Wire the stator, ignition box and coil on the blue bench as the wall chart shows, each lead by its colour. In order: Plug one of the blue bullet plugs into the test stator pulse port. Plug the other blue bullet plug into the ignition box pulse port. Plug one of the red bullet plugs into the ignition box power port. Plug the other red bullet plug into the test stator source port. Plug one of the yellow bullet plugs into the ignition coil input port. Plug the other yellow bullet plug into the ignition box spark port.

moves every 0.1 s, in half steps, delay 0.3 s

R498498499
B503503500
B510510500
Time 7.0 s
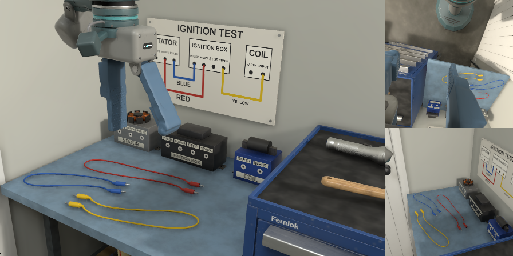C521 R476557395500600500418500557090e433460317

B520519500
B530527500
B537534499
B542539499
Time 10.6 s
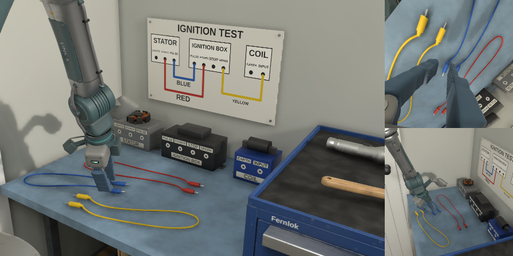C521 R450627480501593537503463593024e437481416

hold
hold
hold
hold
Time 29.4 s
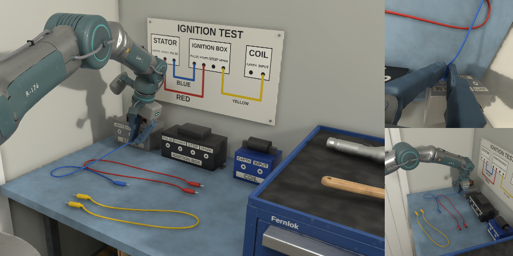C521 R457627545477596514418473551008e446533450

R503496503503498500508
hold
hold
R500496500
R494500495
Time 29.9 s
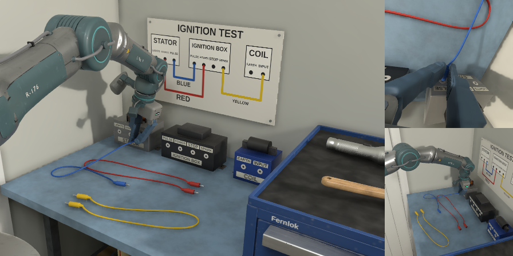C521 R457627545476596514418473550008e446534450

R492502493500502500500
R494504495
R498504496
hold
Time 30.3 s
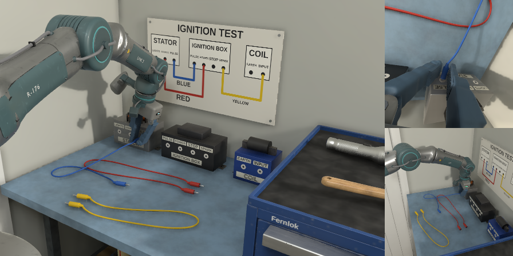C521 R457627546476596515418472550016e446533450

hold
R498496496500500500484
hold
R501498496
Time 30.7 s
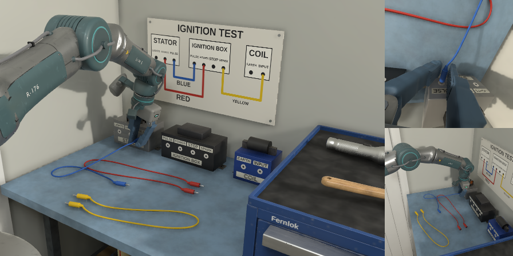C521 R456628546477596515418472551016e446534450

hold
hold
hold
hold
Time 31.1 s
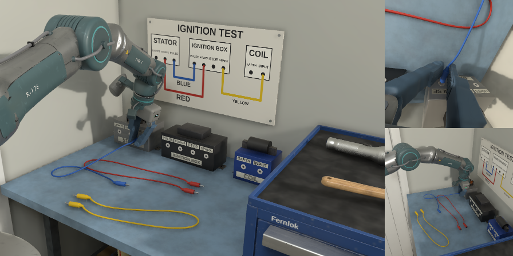C521 R456629545477596515418472551011e446534450

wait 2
R503494503
R505494507
R506492511
R508492512
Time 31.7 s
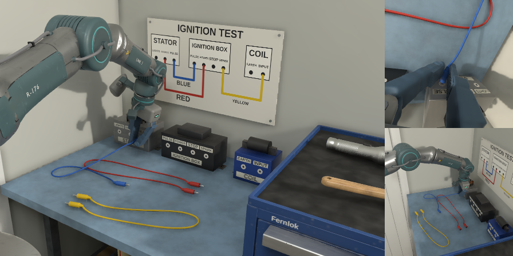C521 R456629545477596515418472551011e446534450

R508492512
hold
R503494505
R500496500
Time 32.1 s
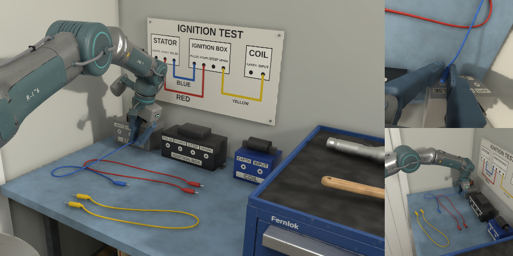C521 R456629545476596513419473551011e446537451

R498496499
R497496495
hold
hold
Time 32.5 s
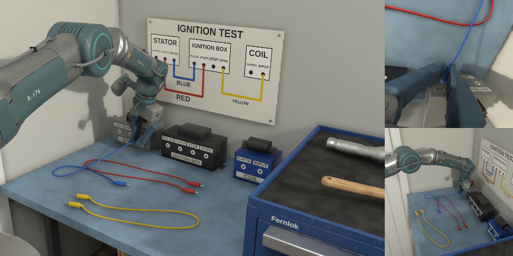C521 R457629546476596514418472551011e446537451

R497496497500500500513
hold
hold
hold
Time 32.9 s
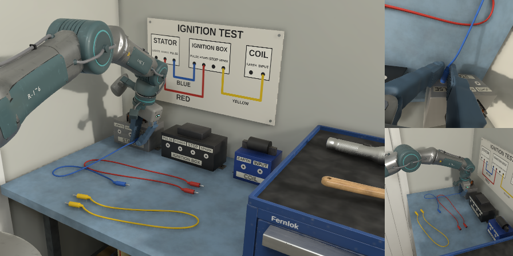C521 R457629546477596515418472551011e446535450

R501496498
hold
hold
hold
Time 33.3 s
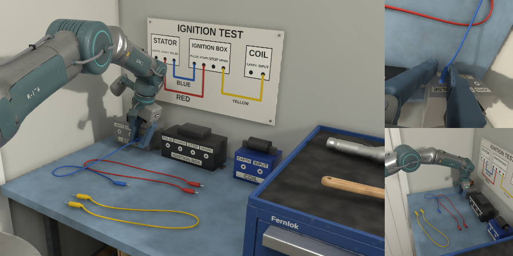C521 R456629547477596515418472551024e446536450

R502474489500502500500
R504452480500510497500
R506444457498532493500
R503456433495554490500
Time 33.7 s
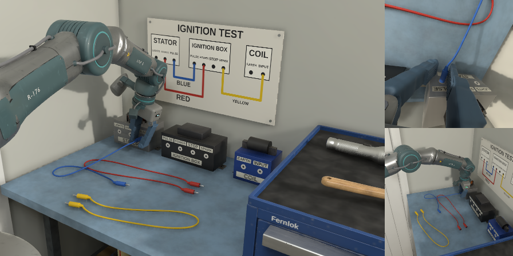C521 R457629547477596515418472551024e446536451

R497472412495566490500
R493488401498568490500
R492498394502568491500
R489502392507568495500
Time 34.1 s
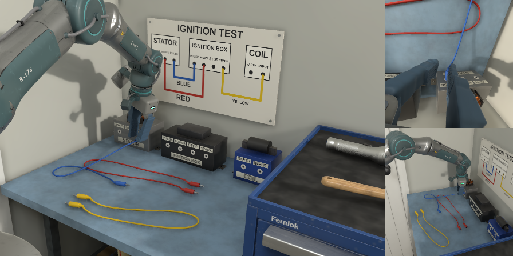C521 R458619538484597518431477569024e443516444

R489506392511566499500
R487508393514562502500
R488512402513556506500
R490518417512550508500
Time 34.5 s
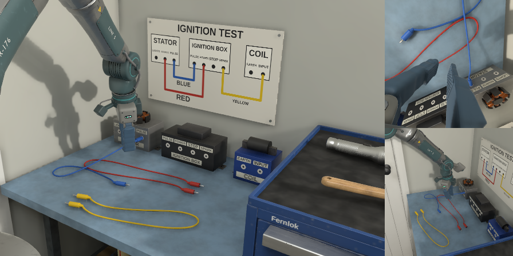C521 R456619516500597524474477594024e437494431

R493526444508534507500
R495528469502518507500
R499518486
hold
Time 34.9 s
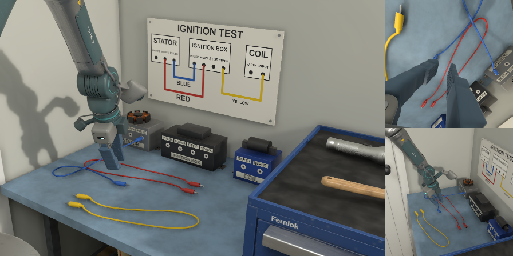C521 R453622496509594533517466592024e434484421

hold
R500496497
hold
hold
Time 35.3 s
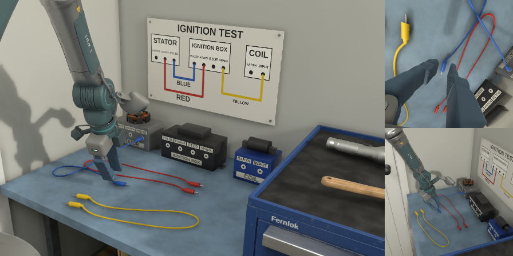C521 R453626492509594533525465590024e434485422

R503514500500500500489
R506530502
R507536504
R506532505
R502526504
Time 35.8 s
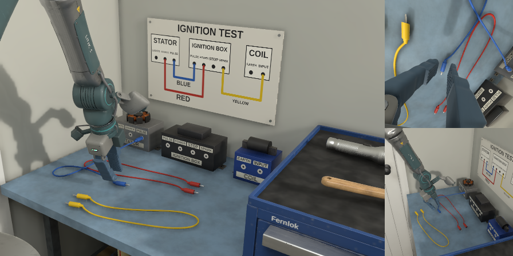C521 R453627492509594533525466591024e435486423

R502518504
R500510503
R500506500
hold
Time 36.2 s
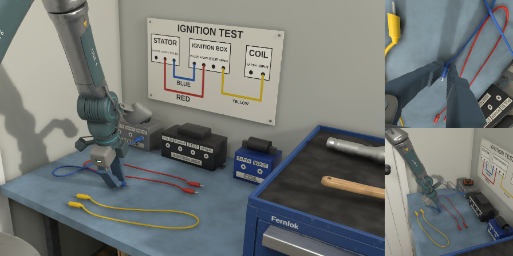C521 R454635494509594533525466591013e437491428

R501500498
R501500498500500500497
hold
hold
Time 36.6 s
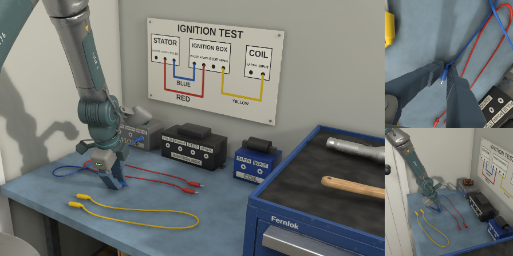C521 R454637494509594533525466591013e437493429

R501500498500500500497
hold
hold
hold
R498478499504500498500
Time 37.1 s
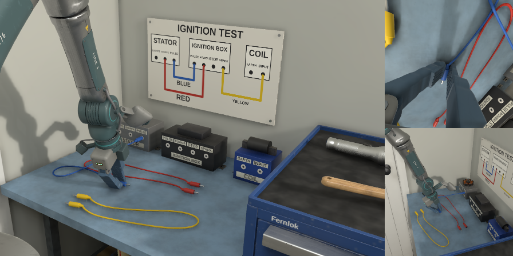C521 R454637494509594533525466591009e437493429

R502458501503496497500
R506448505494478492500
R512450516486460488500
R522458530482450490500
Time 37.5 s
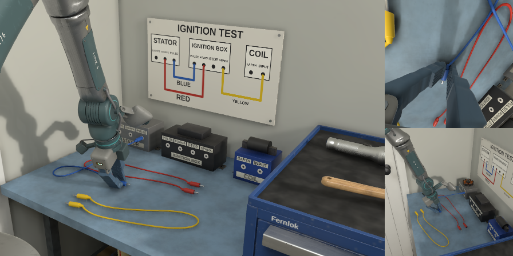C521 R454636495509594534525465590009e437492428

R531468540483446493500
R536480547484444497500
R536488550487442502500
R536494550489442506500
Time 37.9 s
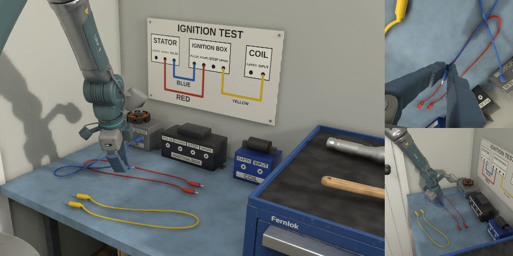C521 R457626498508596528498472596009e437488425

R534496549492440509500
R533498550498438511500
R533502550502438515500
R530508548507444514500
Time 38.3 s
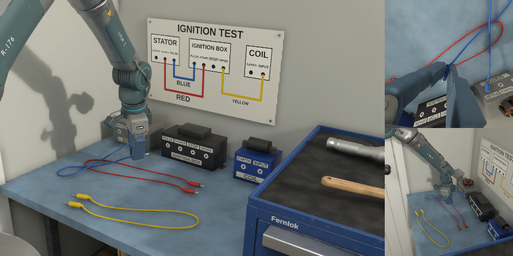C521 R465623510497598518457482589009e444496431

R528512543509454511500
R522512535509474505500
R519512527507492501500
R509506514
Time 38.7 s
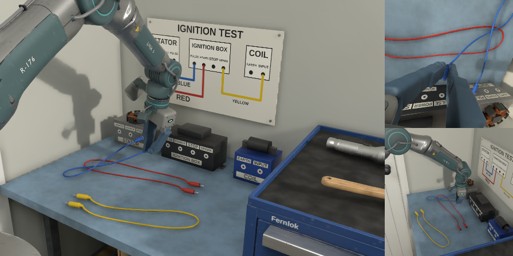C521 R471624520482598513427478564009e453511438

R503502503
hold
hold
hold
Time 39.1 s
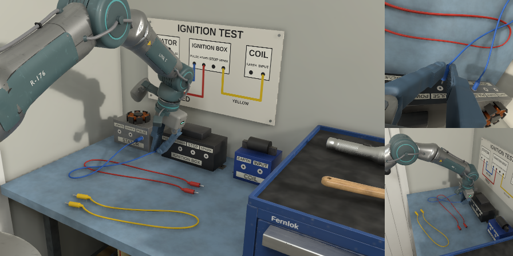C521 R476627527477596514418473550009e456521441

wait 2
R501496498
R505496504
R508496507
R506498505
R506498505
